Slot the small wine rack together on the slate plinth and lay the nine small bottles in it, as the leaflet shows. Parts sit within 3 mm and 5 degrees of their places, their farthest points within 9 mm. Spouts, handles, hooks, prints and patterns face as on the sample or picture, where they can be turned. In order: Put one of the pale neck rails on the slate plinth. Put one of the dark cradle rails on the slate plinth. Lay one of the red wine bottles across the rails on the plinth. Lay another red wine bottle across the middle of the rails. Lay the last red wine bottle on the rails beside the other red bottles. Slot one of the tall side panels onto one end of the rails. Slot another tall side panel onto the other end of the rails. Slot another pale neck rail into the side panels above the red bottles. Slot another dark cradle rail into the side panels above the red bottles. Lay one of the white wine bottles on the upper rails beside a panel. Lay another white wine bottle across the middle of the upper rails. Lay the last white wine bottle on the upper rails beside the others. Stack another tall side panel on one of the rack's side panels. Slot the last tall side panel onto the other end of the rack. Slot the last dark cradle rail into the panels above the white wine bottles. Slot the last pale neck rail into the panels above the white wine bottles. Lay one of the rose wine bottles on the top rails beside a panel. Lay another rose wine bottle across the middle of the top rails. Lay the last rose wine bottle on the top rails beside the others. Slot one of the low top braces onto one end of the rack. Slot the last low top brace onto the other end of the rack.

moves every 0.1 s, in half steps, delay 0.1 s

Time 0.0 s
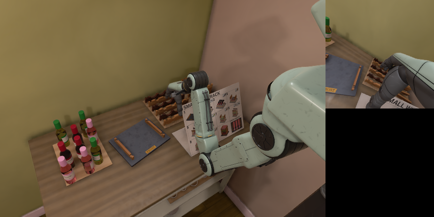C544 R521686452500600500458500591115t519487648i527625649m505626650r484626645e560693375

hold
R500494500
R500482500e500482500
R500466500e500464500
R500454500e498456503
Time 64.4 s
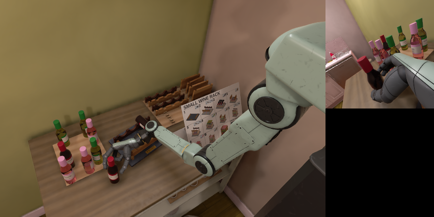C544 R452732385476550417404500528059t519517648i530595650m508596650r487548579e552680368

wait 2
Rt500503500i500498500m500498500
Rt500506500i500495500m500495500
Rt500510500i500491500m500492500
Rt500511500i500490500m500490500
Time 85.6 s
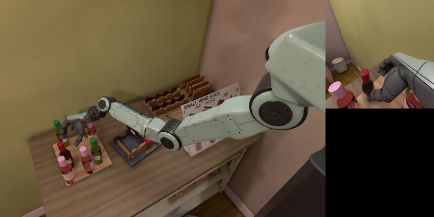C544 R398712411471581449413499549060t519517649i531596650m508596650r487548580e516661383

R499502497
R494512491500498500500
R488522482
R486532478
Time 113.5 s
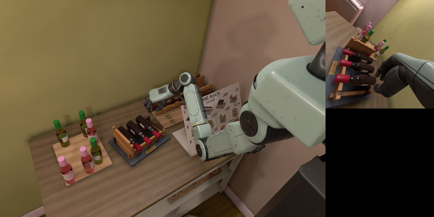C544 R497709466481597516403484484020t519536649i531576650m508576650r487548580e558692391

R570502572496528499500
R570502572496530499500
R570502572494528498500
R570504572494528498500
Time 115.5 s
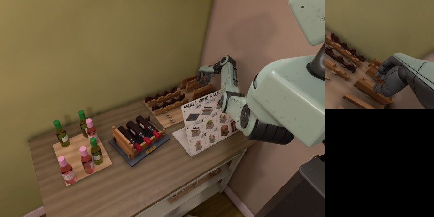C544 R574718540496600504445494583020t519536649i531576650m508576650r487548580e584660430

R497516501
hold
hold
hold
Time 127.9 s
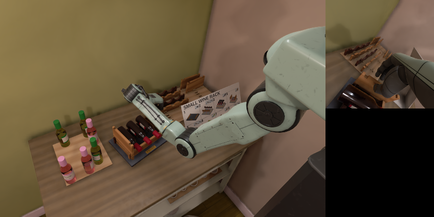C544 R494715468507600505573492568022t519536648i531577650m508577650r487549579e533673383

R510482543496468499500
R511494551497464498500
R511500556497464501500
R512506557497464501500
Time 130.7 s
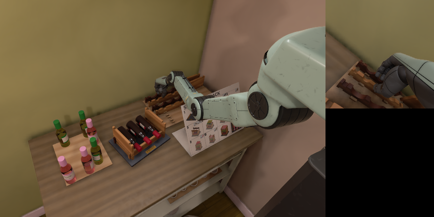C544 R507732526504599510446493584021t519536649i531577650m508577650r487548580e549657417

R500528500t500501500i500498500m500498500
R500534500t500502500m500499500
R500532500t501507498i500496499m500497499r500501498
R500526500t500501500i500499500m500499500r500501500
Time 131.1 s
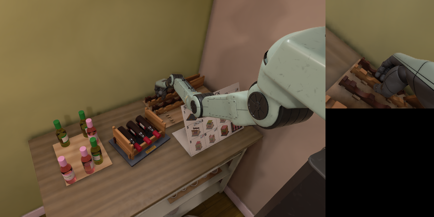C544 R507739525504599510446494584019t519537649i531575650m508575650r487548580e549655419

R500518500t500504499i500497499m500497499r500500499
R500508500t500497501i500501500m500500501r500500501
hold
Rt500498501r500500501
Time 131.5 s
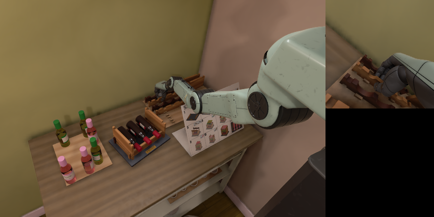C544 R507742526504599510446493584014t520540648i531573649m508573650r487549579e548652421

Rt500502501i500498501m500497500
Rt500505500i500496500m500494499
Rt500506500i500495500m500494500
Rt500506500i500494500m500495500
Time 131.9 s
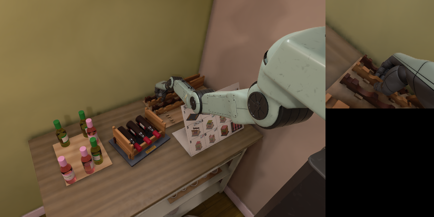C544 R507742526504599510446493584011t520541649i531571650m508570650r487549580e548652421

Rt500500499i500495500m500501500
Rt500506498i499498499m500497498
Rt501516494i498495497m499492496r500500497
Rt502525491i498491496m499488495r500500496
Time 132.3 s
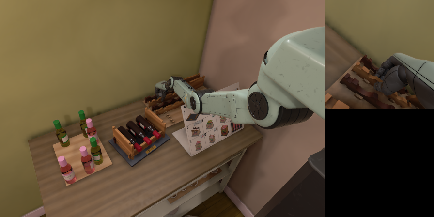C544 R507742526504599510446493584008t520542649i531569650m508569650r487549580e548652421

R500496500t503526490i498489495m499487494
R500488500r500500497
R500478500i498489496r500500497
R500466500r500500497
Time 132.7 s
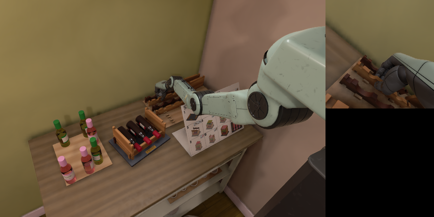C544 R507740525504599510446493584006t520544648i530569649m508569650r487549575e548653421

R500458500r500501497
R500454500r500501497
R500460500
R500472500r500501497
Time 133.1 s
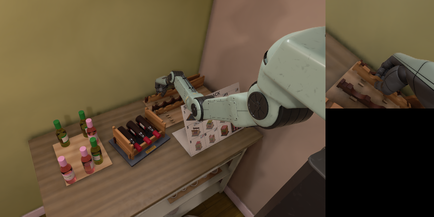C544 R507731526504599510446493584006t520544648i530569650m508569650r487550571e549657417

R500484500
R500492500
R500498500r500501498
hold
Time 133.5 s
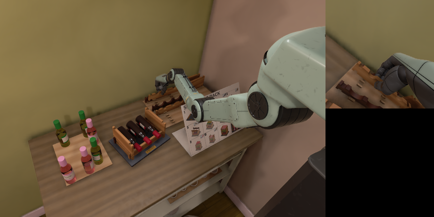C544 R507728526504599510446493584006t520544648i530569650m508569650r487551568e550658416

hold
R496486495
R495472487500498500500
R487460469
R481452450500496500500
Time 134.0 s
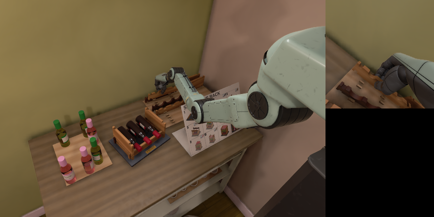C544 R506725524504599510446493584006t520544648i530569650m508569650r487551567e550660414

R475448437500494500500
R472450428
R469452421499496502500
R467454417497494501500
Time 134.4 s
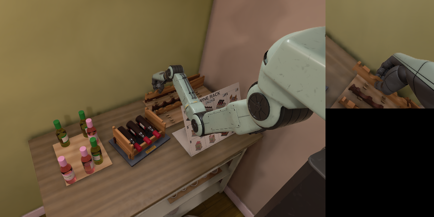C544 R501714511503599511443492582006t520544648i530569650m508569650r487551567e550669403

R469458414498494499500
R470462412498494499500
R474470407498494499500
R475476405
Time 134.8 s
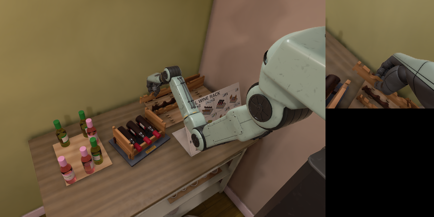C544 R494704492502599511440492580006t520544648i530569650m508569650r487551567e550675390

R479482403498494499500
R482486403498494499500
R483490401498494499500
R484492399498494499500
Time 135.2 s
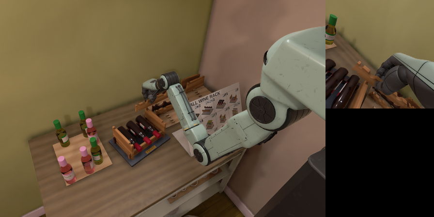C544 R489700471502599512437492577006t520544648i530569650m508569650r487551567e552681377

R484492399498494499500
R484494399499494497500
R484498399498494499500
R485502401498494499500
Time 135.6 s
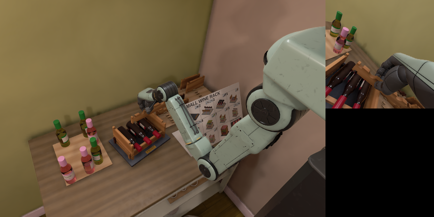C544 R486698448503599512434492575006t520544648i530569650m508569650r487551567e557684364

R488510412499494497500t502524491
R489516427498494499500
R494524452498494499500
R497532476
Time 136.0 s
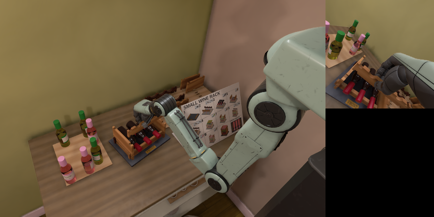C544 R483700429503599512431493572006t520544648i530569650m508569650r487551567e563686355

R497534491
R498528499
R500516500
hold
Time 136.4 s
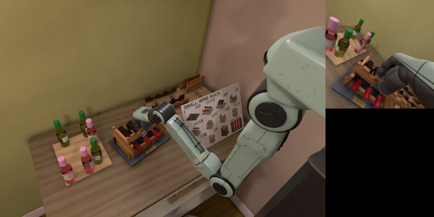C544 R483706426503599512430494571006t520544648i530569650m508569650r487551567e566686351

hold
hold
R500502500
R500506500
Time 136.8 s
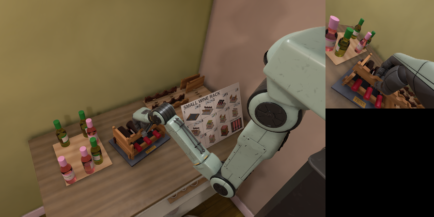C544 R483707426503599512430494571006t520544648i530569650m508569650r487551567e567686351

R500508500
R500508500
R500510500
R500510500
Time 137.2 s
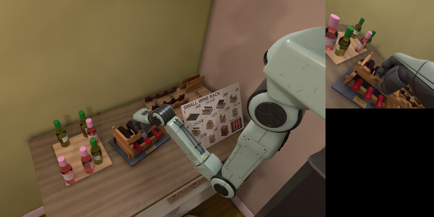C544 R483709426503599512430494571006t520544648i530569650m508569650r487551567e567686351

R502508501
hold
R500502500
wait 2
R500502500
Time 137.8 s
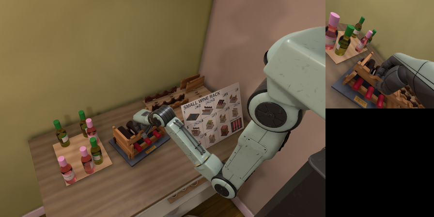C544 R483711426503599512430494571006t520544648i530569650m508569650r487551567e568686350

R502504501
R502504501497500501500
R500506500
R500508500
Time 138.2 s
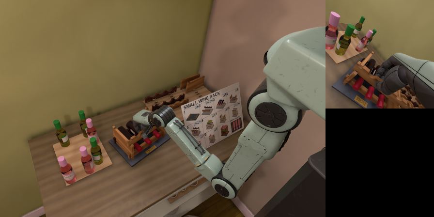C544 R483711426503599511430494571006t520544648i530569650m508569650r487551567e568687350

R500510500
R502512501
R502514501
R500516500
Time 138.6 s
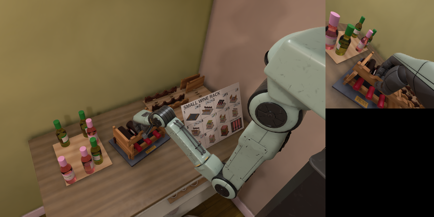C544 R483712426502599511430494571006t520544648i530569650m508568650r487551567e568686350

R501518498
R501518498
R500520500
R500522500
hold
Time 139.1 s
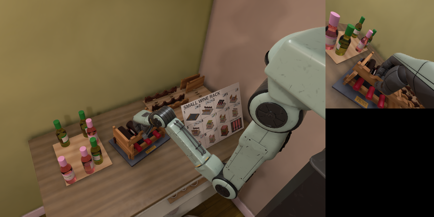C544 R483712426502599512430493571006t519544648i530569649m508568649r487551567e568686350

hold
hold
R500518500
R500514500
R500510500
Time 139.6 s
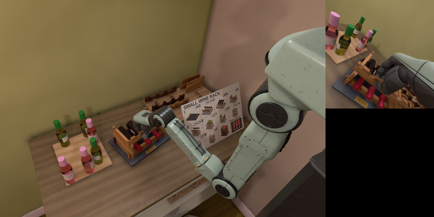C544 R483712426502599511430493571006t519544648i530569649m508568649r487551567e568687350

R500506500
R500500500
R500498500
R500498500
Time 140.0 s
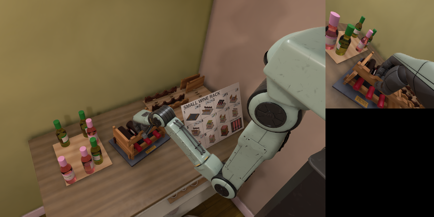C544 R483712426503599511430494571006t519544648i530569650m508568650r487551567e568687350

hold
R503500499
R502502501
R500504500
R498504499
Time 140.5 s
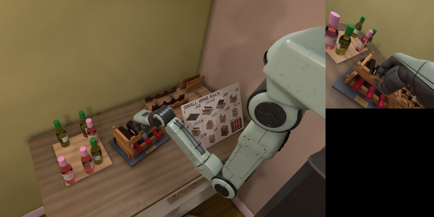C544 R483712426503599511429494571006t520544648i530569650m508568650r487551567e568687350

R498504499
R499504497
R501502498
R504504501
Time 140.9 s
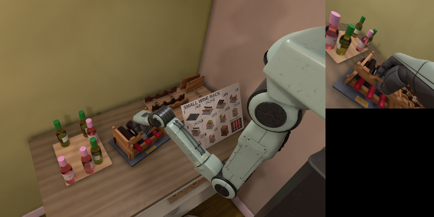C544 R482712426503599511429494571006t520544648i530569650m508569650r487551567e568687350

R503506502
R502510504
R500512500
R499512497
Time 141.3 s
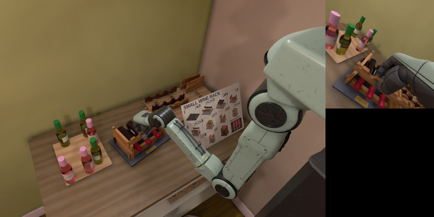C544 R483713426503599511429494571006t520544648i530569650m508568650r487551567e568686350

R499512497
R500512500
R502510501
hold
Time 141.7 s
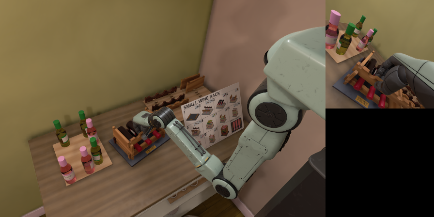C544 R483713426503599511430494571006t519544648i530569650m508568649r487551567e568686350

hold
R502508501
R500504500
R500498500501500498500
R500496500
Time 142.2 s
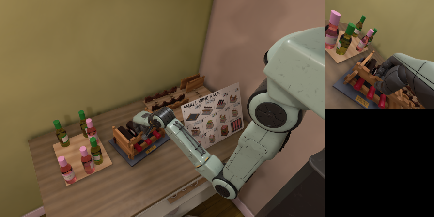C544 R483713426503599511429494571006t519544648i530569650m508568649r487551567e568687350

hold
R500498500
R502500501499500502500
R502502501
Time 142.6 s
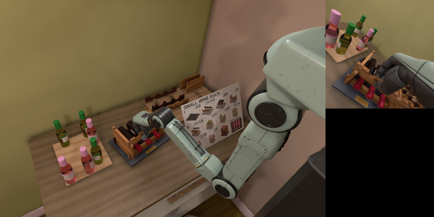C544 R483713426504599512429494571006t520544648i530569650m508568650r487551567e568687350

R499502502499500502500
R497502501496500502500
R498504499
R499504497499500502500
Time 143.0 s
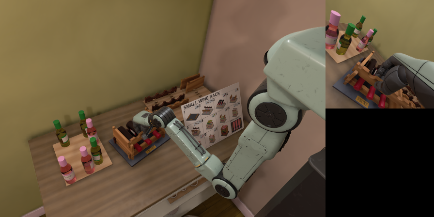C544 R482713426502599510429494571006t519544648i530569650m508568649r487551567e568686350

R502506497499500502500
R503506499
R503506502496500502500
R501508503
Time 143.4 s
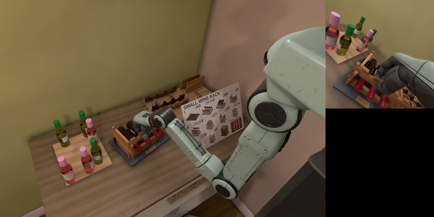C544 R483713426501600510430494571006t520544648i530569650m508568649r487551567e568687350

R501508498
R499510497
R500512500
hold
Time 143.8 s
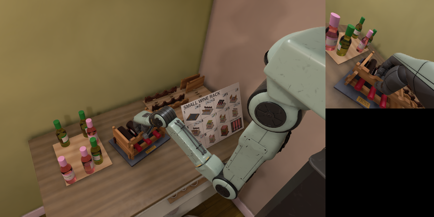C544 R482713426500600509430494571006t519544648i530569650m508568649r487551567e568687350

hold
R500510500
hold
hold
R500506500
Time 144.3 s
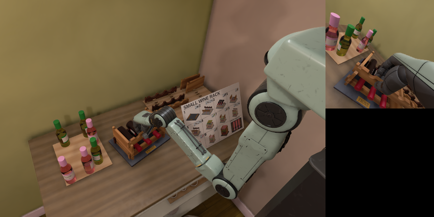C544 R482713426500600509430494571006t519544648i530569650m508568649r487551567e568687350

R500502500501500498500
R500498500
R500496500
hold
R502498501
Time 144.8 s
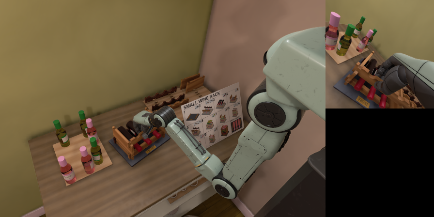C544 R482713426501600509429494571006t520544648i530569650m508568649r487551567e568687350

R503500502499500502500
R501502503498500503500
R496502502
R496504499
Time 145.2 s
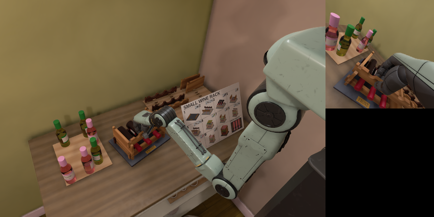C544 R483713426500600509430494571006t520544648i530569650m508568649r487551567e568687350

R498504496497500501500
R501504496496500502500
R504504498
R504502501498500503500
